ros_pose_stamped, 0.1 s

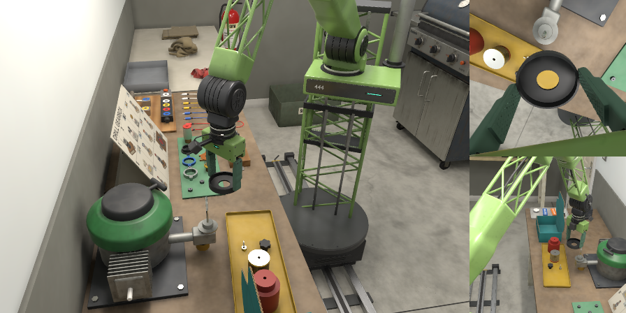R 852 -200 230, 0 0 -100, -39 -92 0, 83. Base. Camera 1629 121 842, -79 -29 -54, -35 94 0
pose: {position: {x: 0.8518, y: -0.2002, z: 0.2298}, orientation: {x: 0.980, y: -0.199, z: -0.002, w: 0.000}}
gripper: {position: 0.0827}
base: {forward: 0.0000, left: 0.0000, turn_left: 0.000}

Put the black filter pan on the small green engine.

pose: {position: {x: 0.8810, y: -0.2198, z: 0.2510}, orientation: {x: 0.980, y: -0.199, z: -0.001, w: 0.000}}
gripper: {position: 0.0730}
base: {forward: -0.0001, left: -0.0001, turn_left: 0.000}
